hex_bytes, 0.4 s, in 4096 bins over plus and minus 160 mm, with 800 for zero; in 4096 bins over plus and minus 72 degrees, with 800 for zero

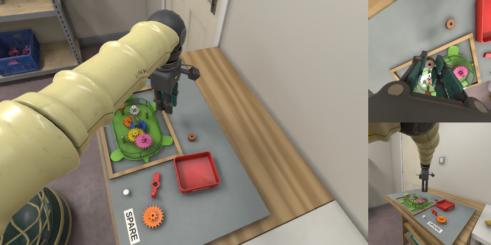R -22 485 418, 0 100 0, -36 0 -93, 21. Camera 594, 5 81 58, 100 -6 0

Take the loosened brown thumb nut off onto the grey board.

98C77C8637FF7F5C76FFF
